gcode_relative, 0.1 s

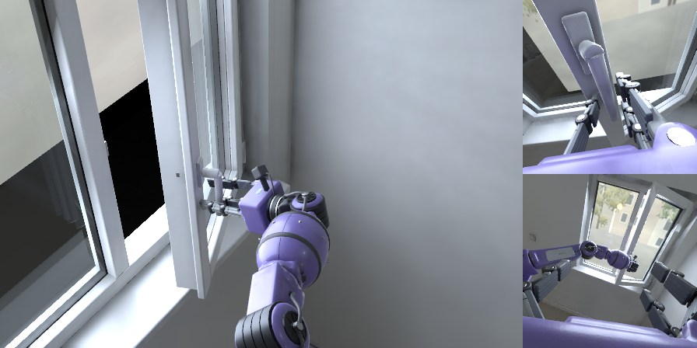R 252 -189 1586, 56 82 -7, 83 -56 6, 128. L 838 229 1338, 64 70 -33, 74 -67 0, 34. Camera -276 320 2445, 72 -13 -68, -18 -98 -1

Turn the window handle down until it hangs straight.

T2 G91 G1 X-1.9 Y-2.4 Z1.3 A0.0 B0.0 C0.0 S34.0
